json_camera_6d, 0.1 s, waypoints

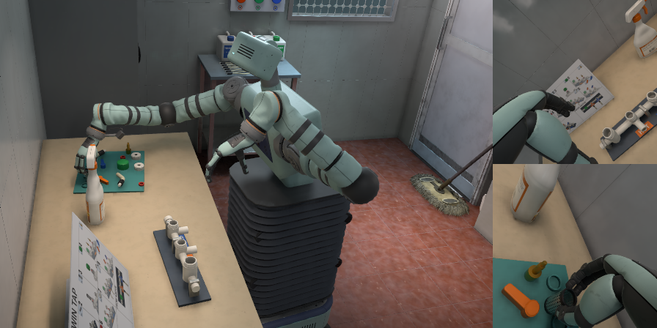R -548 20 1710, -8 86 50, -59 37 -72, 24, tips 13 21 104, 20 57 105, 5 56 105. L -47 24 1232, -8 86 51, 91 -14 38, 81, tips 13 10 103, 18 -89 104, 3 -90 105. Base. Camera 973, 8 -86 -50
{"right": {"position": [-0.548, 0.020, 1.710], "rotation": [0.802, 0.353, -0.482, -0.593, 0.368, -0.716], "gripper": 0.024, "thumb": [0.013, 0.021, 0.104], "index": [0.020, 0.057, 0.105], "middle": [0.005, 0.056, 0.105]}, "left": {"position": [-0.047, 0.024, 1.232], "rotation": [-0.400, -0.491, 0.774, 0.914, -0.144, 0.380], "gripper": 0.081, "thumb": [0.013, 0.010, 0.103], "index": [0.018, -0.089, 0.104], "middle": [0.003, -0.090, 0.105]}, "base": [0.000, 0.000, 0.000]}

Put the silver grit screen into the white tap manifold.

{"right": {"position": [-0.547, 0.019, 1.710], "rotation": [0.802, 0.353, -0.482, -0.593, 0.368, -0.716], "gripper": 0.019, "thumb": [0.013, 0.024, 0.104], "index": [0.020, 0.054, 0.105], "middle": [0.005, 0.053, 0.105]}, "left": {"position": [-0.047, 0.025, 1.233], "rotation": [-0.399, -0.488, 0.776, 0.913, -0.139, 0.383], "gripper": 0.081, "thumb": [0.013, 0.010, 0.103], "index": [0.018, -0.089, 0.104], "middle": [0.003, -0.090, 0.105]}, "base": [0.000, 0.000, 0.000]}
